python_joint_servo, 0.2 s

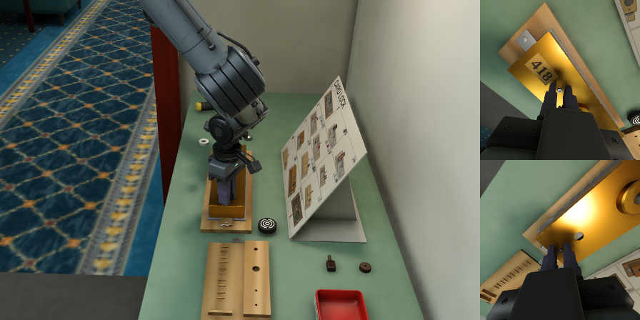R joints 45 21 -110 87 -49 -40 -1, 251 -83 71, 0 0 -100, 50 87 0, 16. L joints -4 22 -43 91 -39 -68 124, 251 114 71, 0 0 -100, 67 -74 0, 15. Torso joints 740. Base. Camera 288 -1109 849, -1 84 -54, 100 2 2
right.servo_j([0.782, 0.363, -1.915, 1.519, -0.853, -0.697, -0.019])
right.gripper.move(0.016)
left.servo_j([-0.070, 0.386, -0.742, 1.585, -0.680, -1.186, 2.168])
left.gripper.move(0.015)
torso.move(0.740)
base.move(0.000, 0.000, 0.000)

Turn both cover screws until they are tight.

right.servo_j([0.886, 0.309, -2.072, 1.529, -0.804, -0.624, -0.358])
left.servo_j([-0.165, 0.331, -0.648, 1.610, -0.498, -1.234, 2.362])
